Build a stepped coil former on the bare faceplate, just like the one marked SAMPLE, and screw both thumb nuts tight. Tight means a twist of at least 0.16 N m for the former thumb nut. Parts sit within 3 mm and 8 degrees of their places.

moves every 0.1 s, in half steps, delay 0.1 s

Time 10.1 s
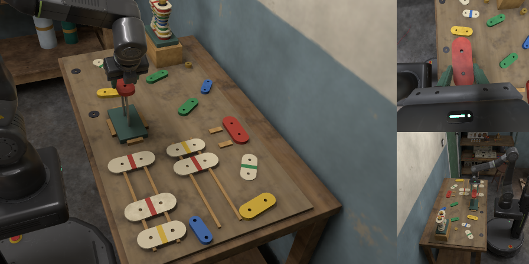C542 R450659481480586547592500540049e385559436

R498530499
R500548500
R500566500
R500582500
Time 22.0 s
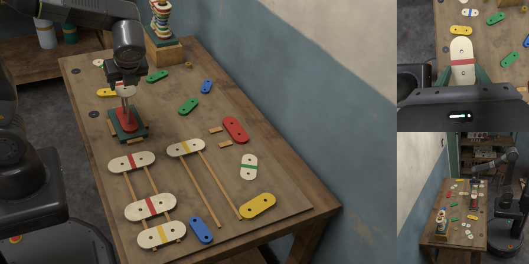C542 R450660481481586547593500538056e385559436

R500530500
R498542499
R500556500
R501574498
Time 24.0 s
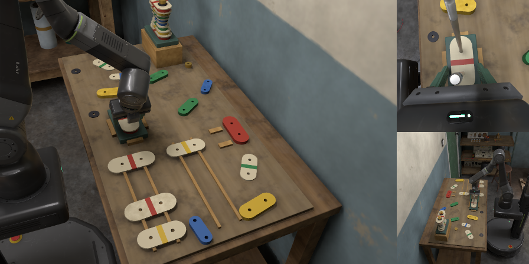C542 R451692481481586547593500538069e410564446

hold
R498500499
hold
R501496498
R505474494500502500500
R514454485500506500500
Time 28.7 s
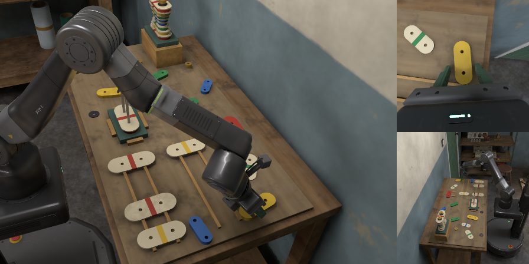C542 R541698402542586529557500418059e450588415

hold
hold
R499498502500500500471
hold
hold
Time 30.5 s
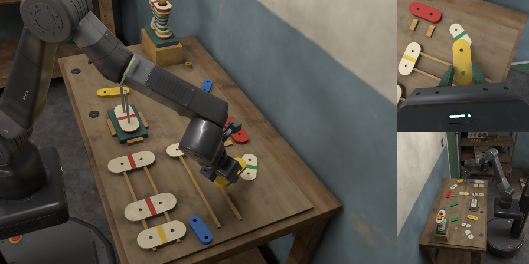C542 R522683419533586540578500437043e435576422

R419458572500466500500
R418458569502466501500
R420458570502464501500
R420458570502464501500
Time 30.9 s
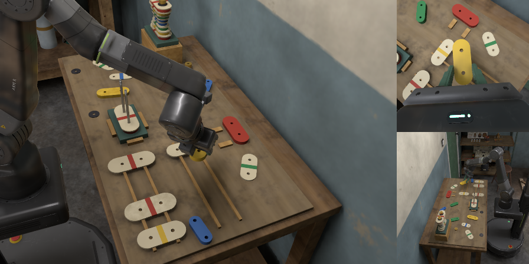C542 R504674434521586547591500459043e422568428

R419460572502466501500
R420460570500466500500
R420458570500464500500
R420458570502464501500
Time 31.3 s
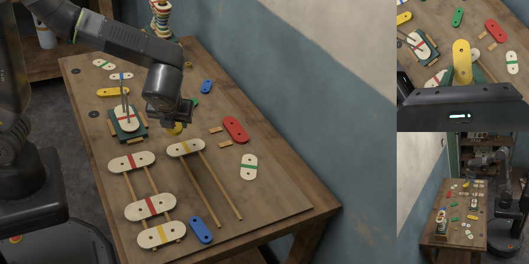C542 R487665449509586550599499484043e407562432

R421458569502466501500
R421460569502466501500
R421460569500466500500
R423460570500466500500
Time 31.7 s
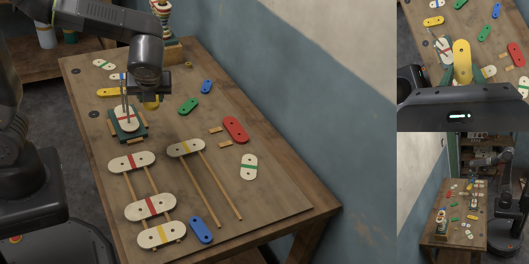C542 R472657462497586551600499507043e393559435

R423462570502466501500
R428474563500468503500
R444504548500476503500
R463530532502484501500
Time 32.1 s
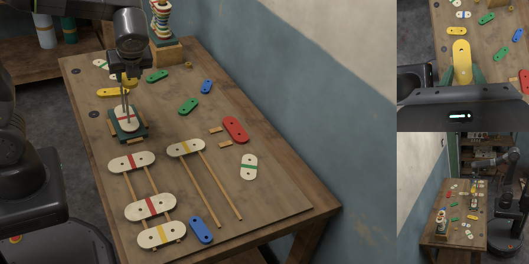C542 R454650478483586548594500534043e381558434

R482538517
R495530506500498500500
R500516500
hold
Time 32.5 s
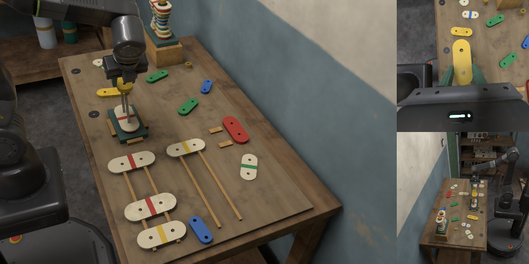C542 R450657481480586547592500538043e383558435

hold
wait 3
R501500498
hold
R500500500
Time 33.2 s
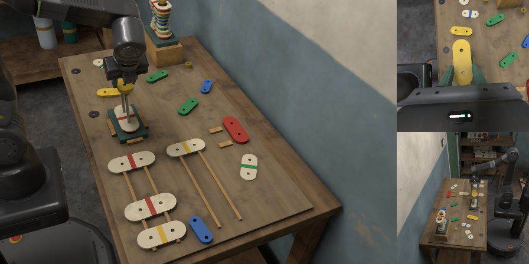C542 R450658480480586547592500538043e384559436

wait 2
R500502500
R500504500
R500508500
R498514499
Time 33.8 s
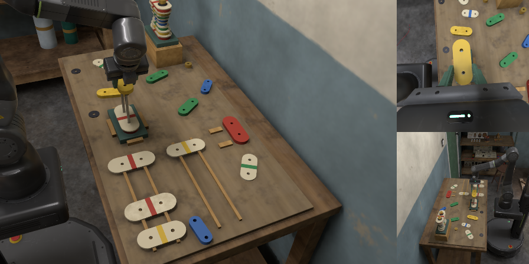C542 R451658481480586547592500538043e384559436

R498520499
R500528500
R500542500
R498556499
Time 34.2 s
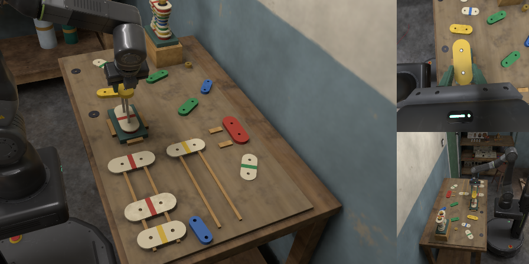C542 R451663481480586548592500538043e387559437

R498572499
R500582500
R500576500
R498562499
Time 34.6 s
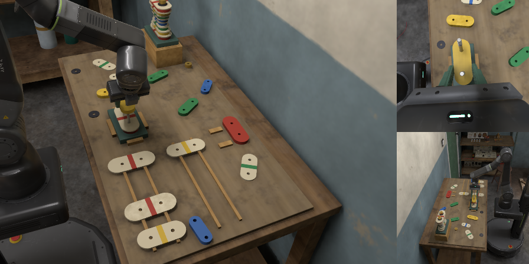C542 R451678481480586548592500538043e398561441

R498546499
R498530499
R498516499
R500508500500500500513
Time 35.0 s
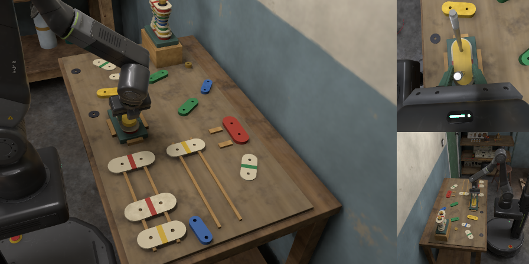C542 R451689481480586547592500538043e407563445

hold
hold
hold
hold
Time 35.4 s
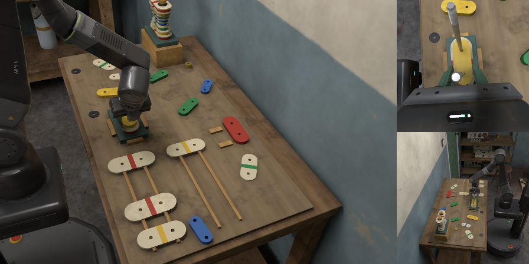C542 R451690481480586547592500538056e408564445

hold
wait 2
R501476488500494500500
R506458475500488500503
R516468452500480500500
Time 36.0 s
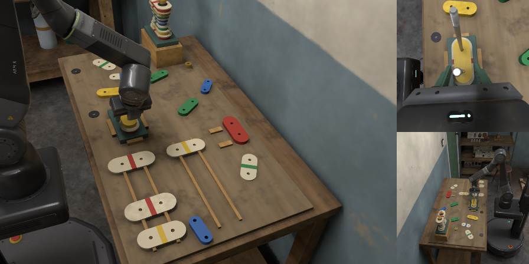C542 R451687479479586547591500541056e407563444

R523490432500470500500
R528500423500464500500
R527502420500464500504
R527504420500464500500
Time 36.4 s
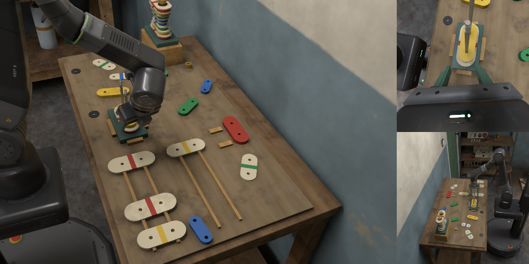C542 R457684464469586541579500561060e411564441

R527504420500462500500
R527502420500462500500
R527502420498464499500
R526504422498464499500
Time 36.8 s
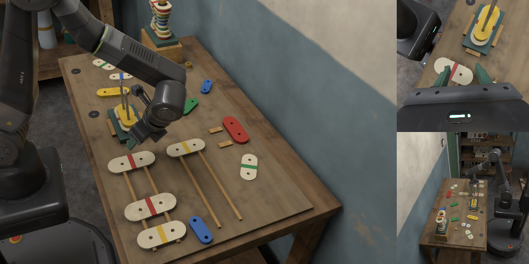C542 R463685447459585532560499580060e421568438

R526504422499464502503
R527502420499462502500
R527502420498462499504
R526504422498464499500
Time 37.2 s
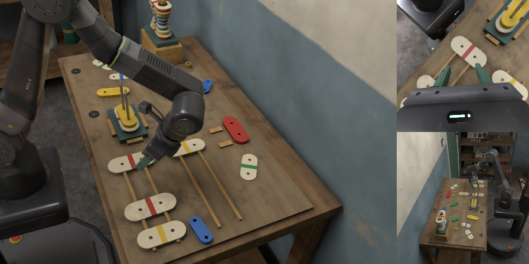C542 R469685431452585520539500592060e430572434

R526504422498464499500
R527502420498464499500
R526502422500462500500
R526502422500462500500
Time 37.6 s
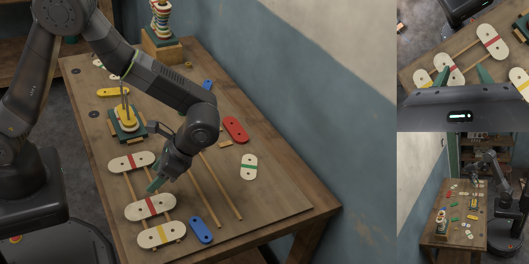C542 R476686412448586505509499600064e437576430

R526502422498464499503
R526502422498464499500
R526502425498464499504
R523502432498466499500
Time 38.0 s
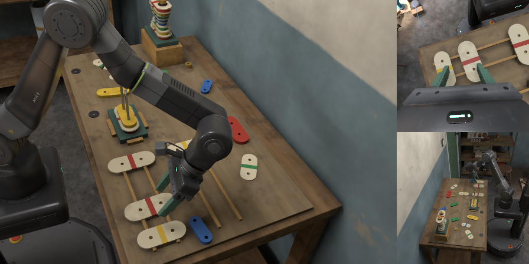C542 R482687394449586491481499598068e442580425

R519504442498472499500
R513512460498480499500
R507520478498488499500
R502514491
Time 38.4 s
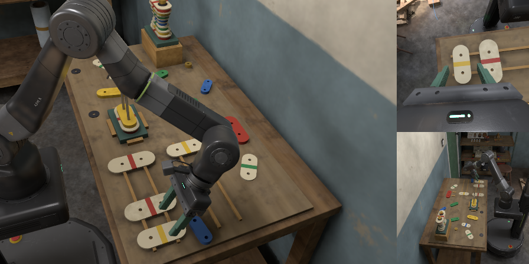C542 R486689383452586482464499593068e446583422

hold
hold
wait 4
R496498502
R495498504
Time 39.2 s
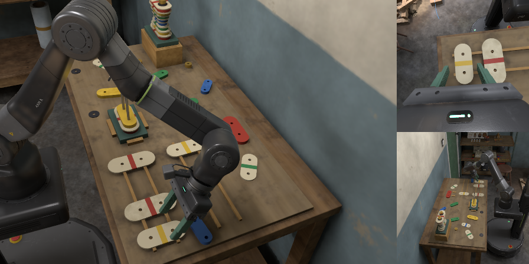C542 R487690382452586481463500593068e447584421

hold
hold
hold
R496514502
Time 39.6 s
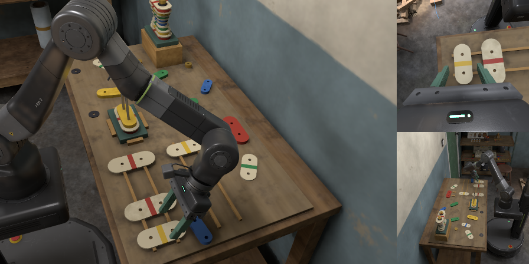C542 R486690383452586481463500593068e446584421

R496530502
R498532503
R498526503
R497518500
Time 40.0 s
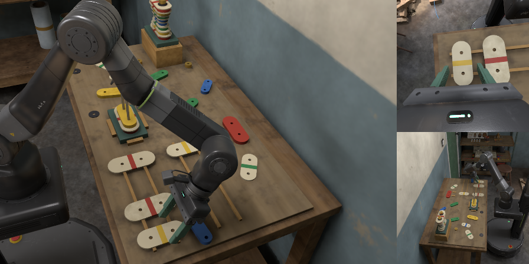C542 R486696383452586481463500593068e449586421

R497510500
hold
hold
R499498502500500500470
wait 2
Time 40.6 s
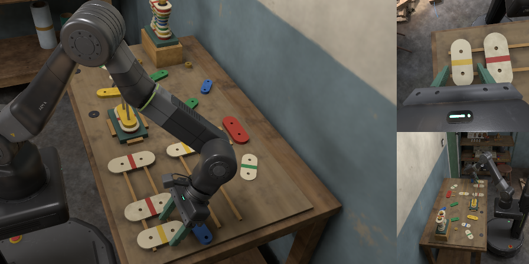C542 R486698383452586481463500593068e450587421

hold
hold
hold
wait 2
R494474508500504500500
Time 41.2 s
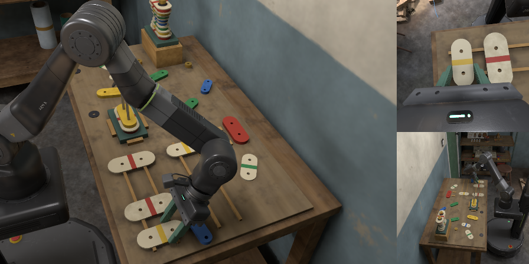C542 R486698383452586481463500593051e450587421

R490452520500508500500
R482448544500518500500
R475456566500530500500
R472460577500536500500
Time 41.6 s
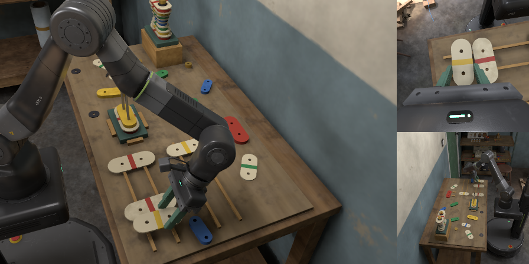C542 R483690390451586486472500596051e446583423

R470462577500536500500
R471462578502536501500
R471462578502536501500
R470462580502536501500
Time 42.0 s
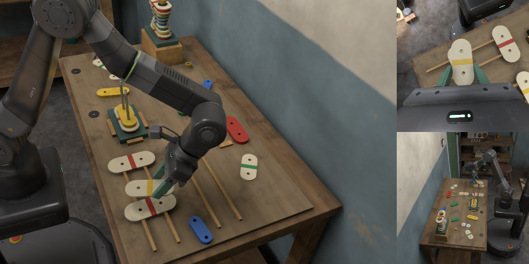C542 R477682407448586499499500600051e438577428

R470460580500536500500
R471462578500536500500
R470462577503538500500
R469462579503538500500
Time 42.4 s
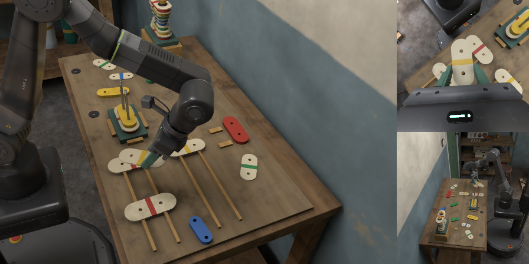C542 R471674424450586513526500597051e427571432

R470462580500536500500
R471462578500536500500
R471462578502536501500
R471462578502536501500
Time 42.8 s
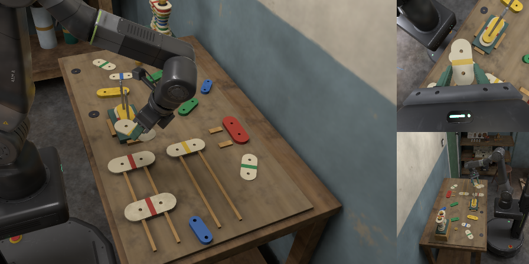C542 R465665441456586526551500586051e415565435

R471462578500536500500
R471462578501536498500
R471462578503536500500
R471462578502538501500
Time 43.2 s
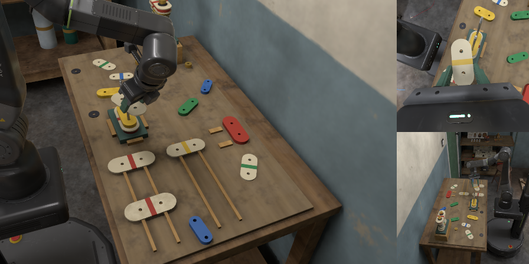C542 R459657458465586537572500569051e400561437

R471464578500536500500
R474470575501534498500
R474484571503534500500
R480512553502526501500
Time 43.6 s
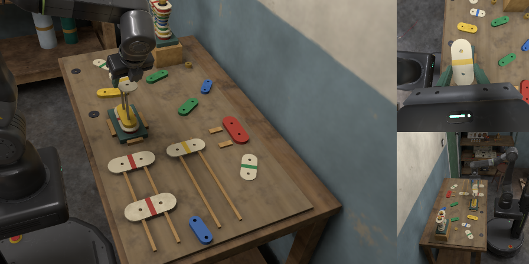C542 R453651473474586544586500550051e385559435

R488536533500516500500
R496540515501508498500
R499530504
R500514500
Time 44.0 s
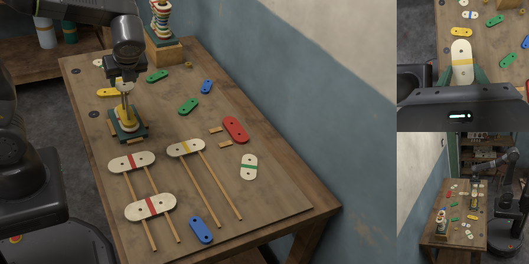C542 R450657481481586548593500538051e383558435

R500504500
hold
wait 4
R501500498
hold
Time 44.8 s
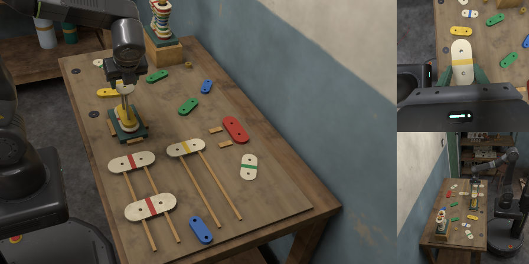C542 R450659481481586548593500538051e384559436

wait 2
R500500500
R500504500
R500508500
R500514500
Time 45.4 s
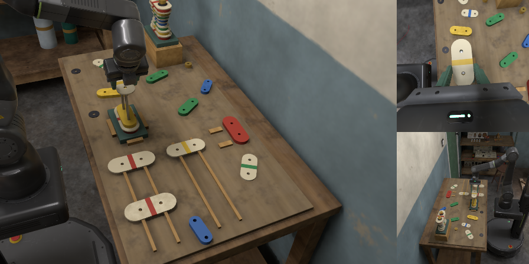C542 R450659481481586548593500538051e385559436

R498520499
R498526499
R500536500
R500548500
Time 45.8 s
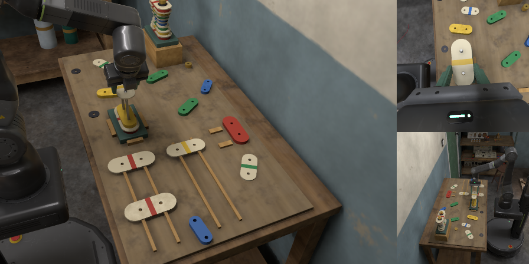C542 R450664481481586548593500538051e387559437

R498564499
R500574500
R500570500
R500558500
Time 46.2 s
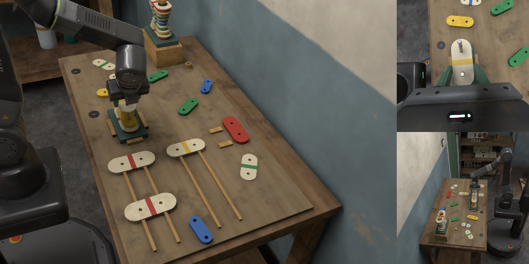C542 R450677481481586548593500538051e397560441

R498542499
R498526499
R498514499
R497508500500500500513
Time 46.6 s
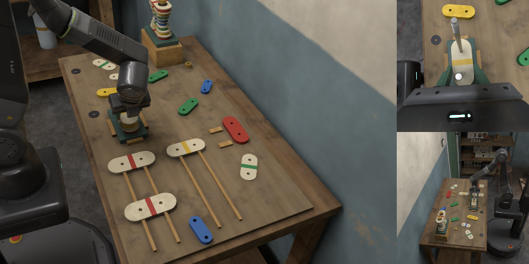C542 R451687481481586548593500538051e405563444

hold
R500500500
hold
hold
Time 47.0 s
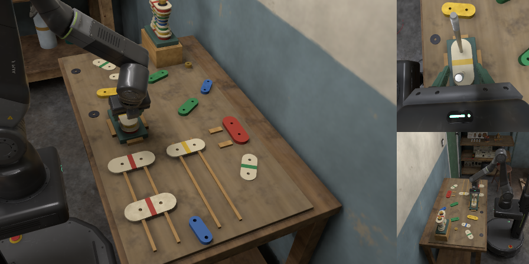C542 R450688481481586548593500538064e406563445

hold
R498472499
R498440499
R497416500
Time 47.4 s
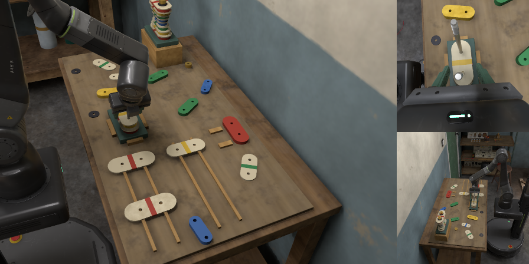C542 R451684481481586548593500538064e404562444

R500402500
R500396500
R503400502500502500500
R520420513499514502500
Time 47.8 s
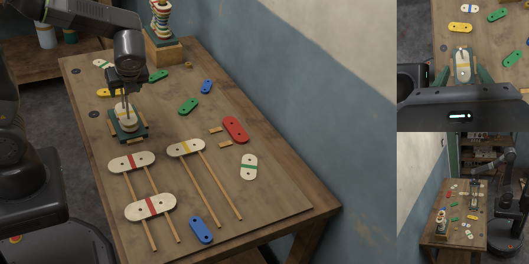C542 R451663481481586548593499537064e388559438

R540446523500524503497
R554490528502532501500
R559530532501536498500
R562548534501536498500
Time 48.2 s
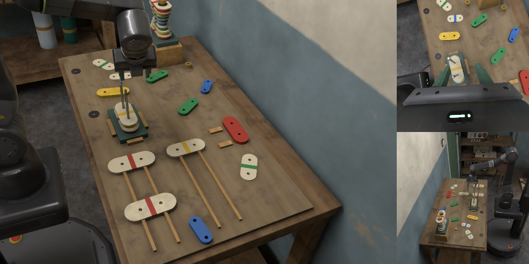C542 R460655486490586550598500519061e386559436

R562554534500536500497
R562556531500538500500
R562554531501538498500
R560554533500536497500
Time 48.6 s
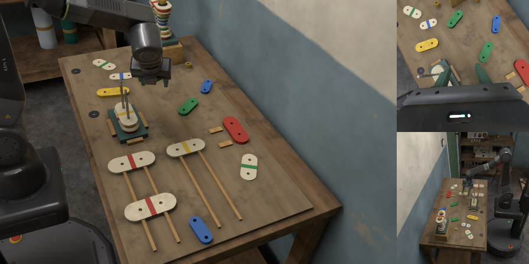C542 R474667493504586551600501491058e397561442

R560556533500536497497
R559556532501538498500
R557554530501536498500
R554548528500532497500
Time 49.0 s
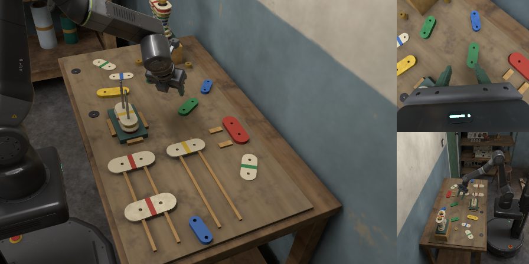C542 R487679501518586548593501464055e409565450

R546542525498528499500
R529540514500520500500
R515534506501512498500
R506520502
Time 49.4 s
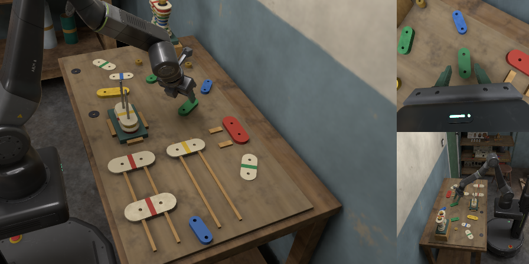C542 R496689506526586544585501448055e419570458

R500506500
hold
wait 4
R497498498
hold
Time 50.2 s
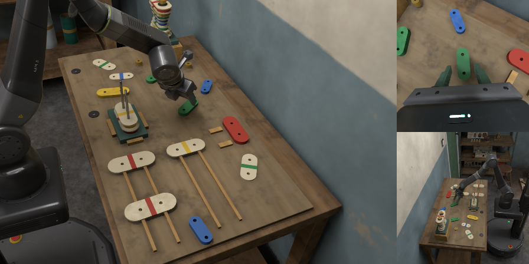C542 R496690506527586544585500447055e420571460

hold
hold
R500516497
R500532497
R500536497
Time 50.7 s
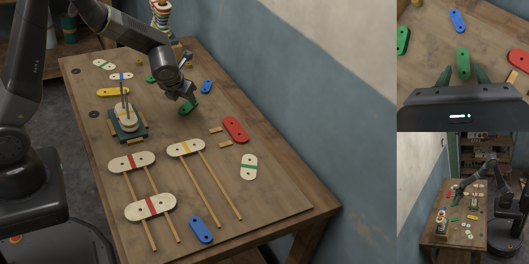C542 R496692505527586544585500447055e421571460

R498530499
R497520498
R498510499
R498502499
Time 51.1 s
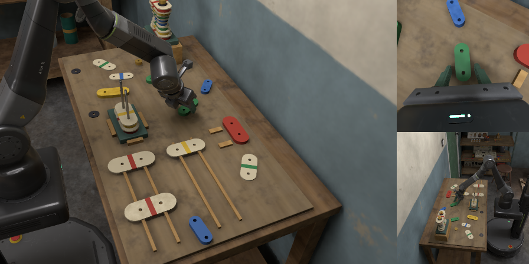C542 R496698505527586544585500447055e425574462

hold
R498498499500500500469
hold
hold
hold
